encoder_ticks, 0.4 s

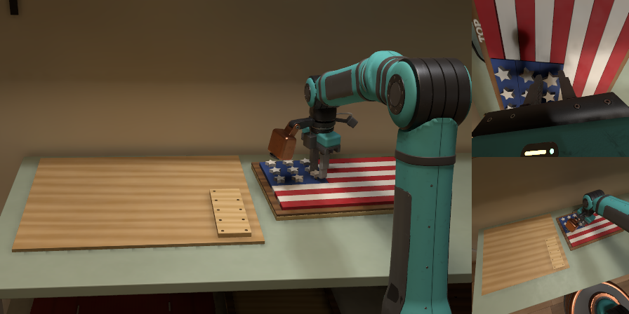R joints -21 8 106 -2 65 -107, 674 222 54, 2 -3 -100, -78 -63 0, 31. Camera -910 201 823, 89 14 -43, 17 -98 5
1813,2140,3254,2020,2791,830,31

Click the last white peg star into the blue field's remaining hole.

1813,2143,3263,2020,2778,831,21
